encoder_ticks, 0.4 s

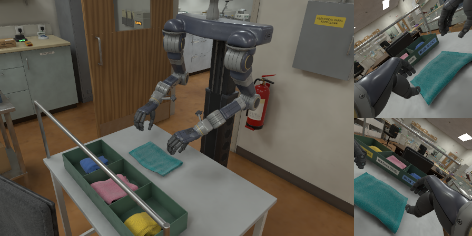R joints -30 -30 3 121 -17 -36 31, 372 -90 124, 32 19 -93, 93 10 34, 43, tips 15 18 124, 21 76 125, 4 76 125, -12 76 121, -27 78 109. L joints 3 -31 1 117 43 -41 -45, 361 120 97, 28 -24 -93, -88 33 -35, 41, tips 15 -19 125, 21 -75 125, 4 -75 125, -13 -76 122, -27 -77 109. Torso joints 678. Base. Camera 1071 847 794, -62 -63 -46, -73 69 4
1707,1710,2087,3428,1860,1638,2404,43,15,18,124,21,76,125,4,76,125,-12,76,121,-27,78,109,2079,1699,2063,3374,2541,1585,1537,41,15,-19,125,21,-75,125,4,-75,125,-13,-76,122,-27,-77,109,678,0,0,2048

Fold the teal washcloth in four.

1624,1847,2265,3446,2085,1442,2175,43,15,18,124,21,76,125,4,76,125,-12,76,121,-27,78,109,2026,1845,2170,3337,2579,1327,1455,41,15,-19,125,21,-75,125,4,-75,125,-13,-76,121,-28,-77,109,677,0,0,2048
